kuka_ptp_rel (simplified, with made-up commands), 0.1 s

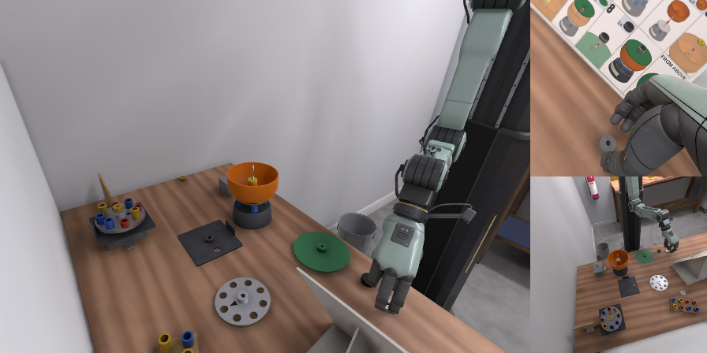R joints -33 5 98 1 -66 -2, 517 313 906, 0 0 -100, 82 57 0, 42, tips 20 25 149, 31 87 150, 8 86 150, -13 48 80. Torso joints 783. Base. Camera 922 596 1401, -31 -82 -48, -94 34 3

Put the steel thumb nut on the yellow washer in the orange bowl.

PTP_REL {A1 0.03, A2 -0.02, A3 -1.06, A4 0.03, A5 1.08, A6 -0.06}
GRIP(41.7)
